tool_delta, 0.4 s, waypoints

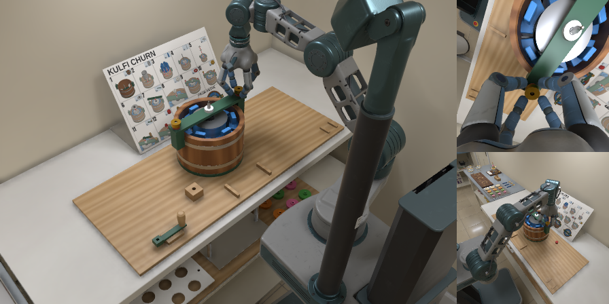R 34 823 1196, 0 100 0, -47 0 88, 37, tips 0 -28 157, 28 0 157, 0 28 157, -28 0 157. Base. Camera 1039, 0 68 74, 100 0 0

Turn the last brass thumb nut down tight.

R500499499500500388501t500500500i499500500m500500500r500500500 B500500500
